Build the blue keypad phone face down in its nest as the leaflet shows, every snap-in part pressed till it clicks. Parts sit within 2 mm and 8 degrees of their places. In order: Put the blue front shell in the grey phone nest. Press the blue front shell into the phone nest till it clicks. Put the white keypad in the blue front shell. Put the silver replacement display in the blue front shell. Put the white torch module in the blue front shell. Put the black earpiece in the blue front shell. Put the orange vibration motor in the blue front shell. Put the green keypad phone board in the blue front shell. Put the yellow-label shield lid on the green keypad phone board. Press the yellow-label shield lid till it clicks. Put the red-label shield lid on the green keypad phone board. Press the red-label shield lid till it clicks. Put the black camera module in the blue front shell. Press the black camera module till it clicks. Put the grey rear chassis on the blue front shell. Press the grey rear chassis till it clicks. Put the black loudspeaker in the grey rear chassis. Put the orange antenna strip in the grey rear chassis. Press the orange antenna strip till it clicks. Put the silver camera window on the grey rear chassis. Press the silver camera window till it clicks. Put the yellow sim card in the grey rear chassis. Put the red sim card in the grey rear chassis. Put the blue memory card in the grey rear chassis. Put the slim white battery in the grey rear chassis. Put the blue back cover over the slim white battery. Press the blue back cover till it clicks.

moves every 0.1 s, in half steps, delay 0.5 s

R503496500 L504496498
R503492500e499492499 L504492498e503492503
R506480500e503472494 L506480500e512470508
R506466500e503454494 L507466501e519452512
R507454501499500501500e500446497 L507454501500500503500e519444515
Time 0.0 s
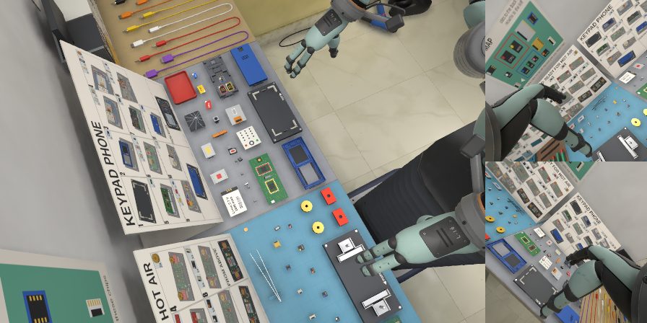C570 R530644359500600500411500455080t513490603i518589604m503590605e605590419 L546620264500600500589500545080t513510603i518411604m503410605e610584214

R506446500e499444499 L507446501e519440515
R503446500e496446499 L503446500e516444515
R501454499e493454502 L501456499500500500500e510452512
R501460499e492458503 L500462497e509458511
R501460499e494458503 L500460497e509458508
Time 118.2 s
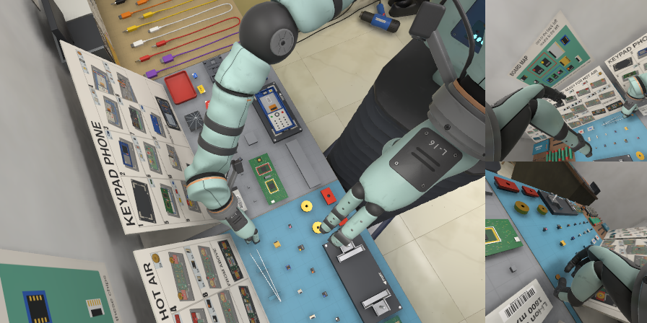C570 R494698282500600500563500423005t515526591i515553591m505536562e505605344 L525584273500600500572500570080t513510603i518411604m503410605e610541256

hold
hold
Rt500503499i500498500
Rt500505499i500495500
Rt500504500
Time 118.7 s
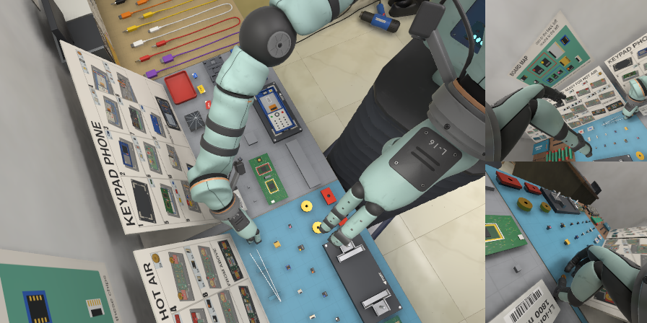C570 R495700282500600500563500423005t515526591i515553591m505536562e505608345 L525584273500600500572500570080t513510603i518411604m503410605e610541256

Rt500503500i501495500
Rt500502500i501495500
Rt500498500i500499500
Ri500500499
Rt500499499m500500499
Rt500502500i500499500
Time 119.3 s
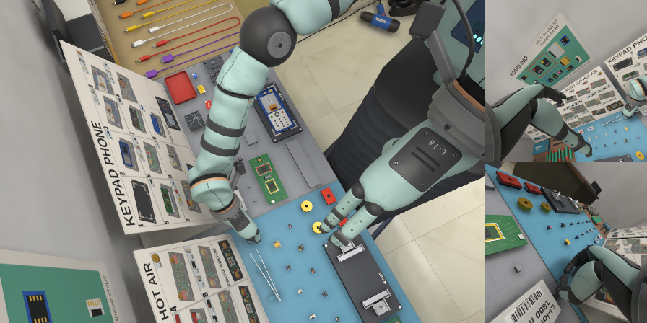C570 R495700282500600500563500423000t515530590i515549592m505536562e505608345 L525584273500600500572500570080t513510603i518411604m503410605e610541256

Rt500502500
Rt500505500i500496500m500500501
Rt500501499i500499499
R501492501m500501500
R501488501m500500499
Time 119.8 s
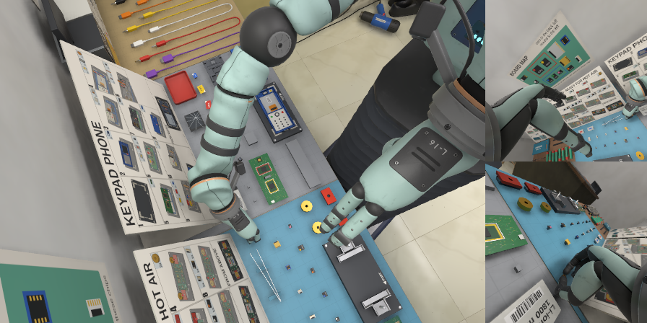C570 R495700282500600500563500423000t515529591i516547591m505536562e505608345 L525584273500600500572500570080t513510603i518411604m503410605e610541256

R501484501
R504482501
R504478501
R503474503
R503476511
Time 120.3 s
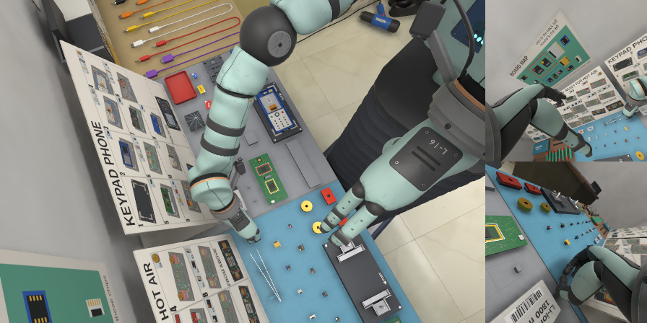C570 R495700282500600500563500423000t515530591i515547592m506536562e505608345 L525584273500600500572500570080t513510603i518411604m503410605e610541256

R504480517
R505484521
R505490524
R504492525
R504494528
